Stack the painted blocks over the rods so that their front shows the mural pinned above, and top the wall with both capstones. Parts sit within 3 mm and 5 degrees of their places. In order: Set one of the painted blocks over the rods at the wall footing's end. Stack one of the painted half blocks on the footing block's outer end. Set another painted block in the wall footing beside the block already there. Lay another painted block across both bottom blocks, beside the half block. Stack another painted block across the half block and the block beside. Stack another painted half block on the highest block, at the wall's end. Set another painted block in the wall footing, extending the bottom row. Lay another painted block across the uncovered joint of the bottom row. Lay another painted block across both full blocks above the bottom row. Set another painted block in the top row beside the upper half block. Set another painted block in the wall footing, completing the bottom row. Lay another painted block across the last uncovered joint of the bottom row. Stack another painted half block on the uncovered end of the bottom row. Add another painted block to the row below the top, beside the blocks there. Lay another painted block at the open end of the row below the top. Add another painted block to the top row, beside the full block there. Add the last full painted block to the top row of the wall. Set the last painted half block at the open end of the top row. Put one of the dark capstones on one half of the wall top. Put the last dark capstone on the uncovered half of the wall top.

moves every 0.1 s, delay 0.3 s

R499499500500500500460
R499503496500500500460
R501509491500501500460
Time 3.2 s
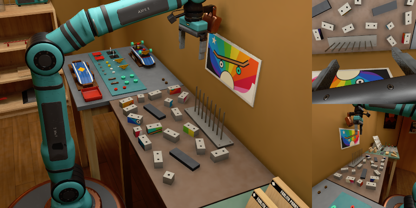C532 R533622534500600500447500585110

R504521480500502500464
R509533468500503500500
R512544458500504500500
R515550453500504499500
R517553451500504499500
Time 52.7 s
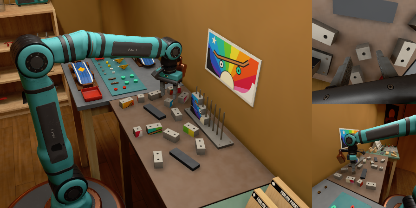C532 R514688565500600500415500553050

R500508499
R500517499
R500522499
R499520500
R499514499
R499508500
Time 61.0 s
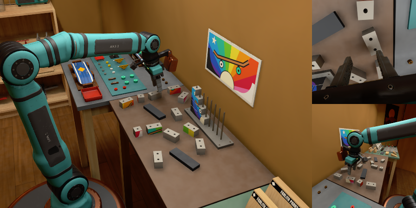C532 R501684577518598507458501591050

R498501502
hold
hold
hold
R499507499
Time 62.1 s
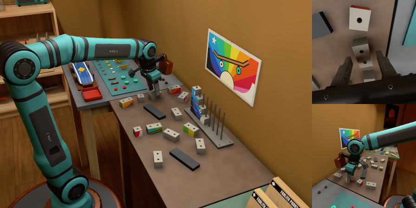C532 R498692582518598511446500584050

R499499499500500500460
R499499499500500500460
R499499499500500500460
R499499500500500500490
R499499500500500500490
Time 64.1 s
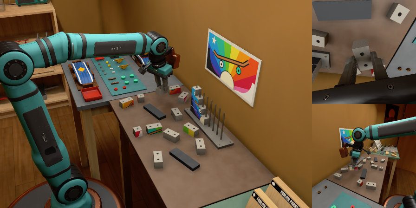C532 R509677566513598516423500564029

R541470449499470500500
R542473449500469500500
R544477449500469499500
R546480450499469500500
R547484452499470500500
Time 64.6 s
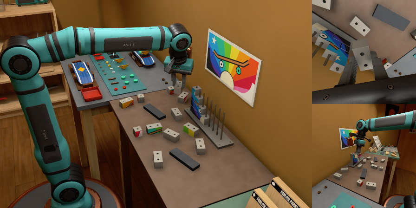C532 R526662544505598521403499525029

R547488455499471500500
R543494462500474500500
R537498469499479500500
R527501480499485500500
R517502487499491500500
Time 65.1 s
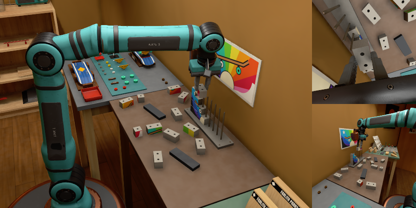C532 R546655523496598521402500480029

R508501494
hold
hold
hold
hold
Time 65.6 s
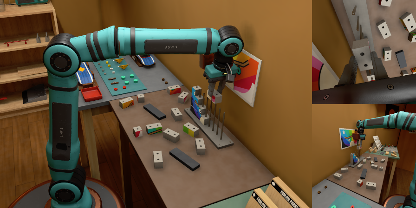C532 R556656516492598519407499462029

hold
R498498501
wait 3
R499505501
R499510500
R499513500
R499512499
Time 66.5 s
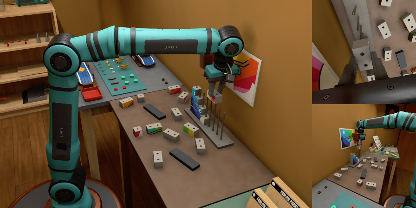C532 R556656516492598519407499462029

R499518500
R498527500
R499537500
R498543500
R499542500
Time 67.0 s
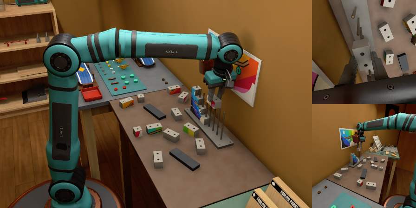C532 R556663516492598519407499462029

R499537500500500499500
R499524500
R498513500
hold
R498500500500500500521
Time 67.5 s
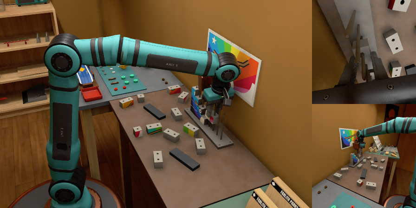C532 R556681515492598519407500462029

hold
hold
hold
hold
hold
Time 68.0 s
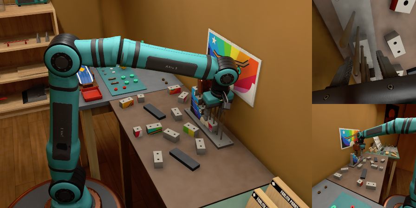C532 R556683515492598519407500462050

R499490501
R499479501
R499460501
R496445502
R485439510
R470444520500501500500
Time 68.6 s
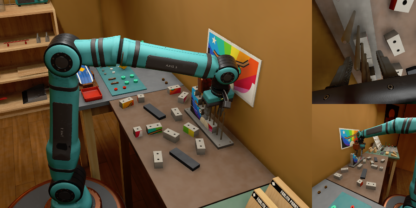C532 R556680516492598519407500462050

R454465529500503500500
R444489534500504500500
R443517535500504500500
R447535534500503500500
R455548531501503500500
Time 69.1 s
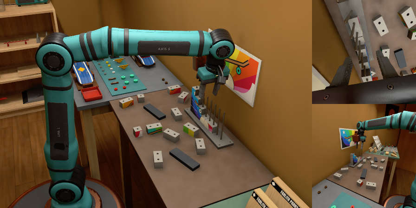C532 R548659521492598519407500464050

R463553528501503500500
R473551523
R482544518
R490532511
R494521506
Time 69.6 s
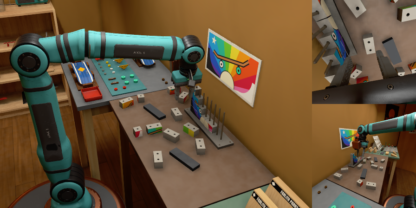C532 R526673536494598519405500469050

R497510502
hold
R499500500
hold
hold
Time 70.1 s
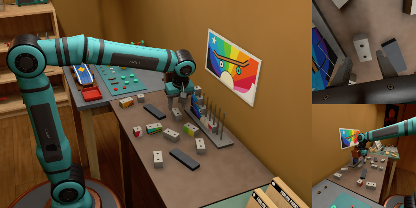C532 R522687541494598520405500469050

hold
hold
R500499499
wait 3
R499507499
R499514499
R499517499
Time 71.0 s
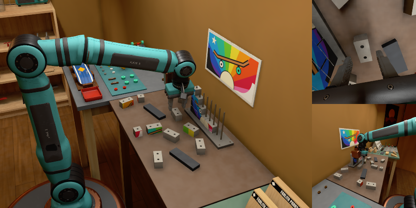C532 R522688541494598520405500469050

R499513500
R499507500
hold
hold
R499499500500500500460
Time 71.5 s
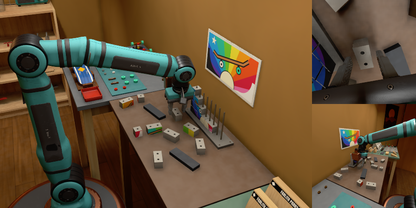C532 R522693540494598520405500469050

R499499500500500500460
R499499500500500500460
hold
hold
hold
